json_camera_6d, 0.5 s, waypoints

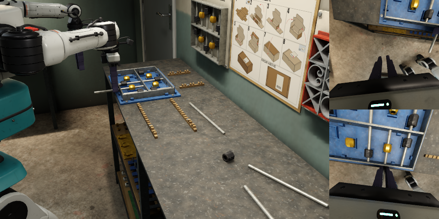R -216 -92 1408, 3 90 43, 29 40 -87, 9. L -398 -203 1528, 2 90 43, 54 35 -76, 17. Base. Camera 552, -2 -90 -43
{"right": {"position": [-0.216, -0.092, 1.408], "rotation": [0.957, -0.149, 0.250, 0.289, 0.404, -0.868], "gripper": 0.009}, "left": {"position": [-0.398, -0.203, 1.528], "rotation": [0.841, -0.248, 0.481, 0.541, 0.354, -0.763], "gripper": 0.017}, "base": [0.000, 0.000, 0.000]}

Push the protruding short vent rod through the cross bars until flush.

{"right": {"position": [-0.222, -0.095, 1.404], "rotation": [0.957, -0.150, 0.249, 0.289, 0.404, -0.868], "gripper": 0.000}, "left": {"position": [-0.399, -0.203, 1.528], "rotation": [0.841, -0.248, 0.481, 0.541, 0.354, -0.763], "gripper": 0.017}, "base": [0.000, 0.000, 0.000]}
